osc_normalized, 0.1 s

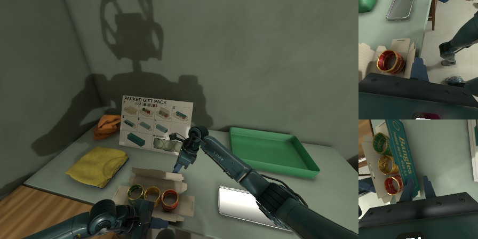R 487 -22 72, -9 44 -90, 94 -27 -22, 25. L 298 31 43, 8 -72 -69, -89 26 -37, 0. Base. Head -5 34. Camera 117 -7 598, 82 -7 -57, -8 -100 0

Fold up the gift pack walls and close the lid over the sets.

[-0.035, 0.001, 0.016, 0.077, 0.018, -0.019, 0.17, -0.001, 0.000, 0.000, -0.008, -0.029, 0.000, 1.00, 0.000, 0.000, 0.000, 0.000, 0.000]
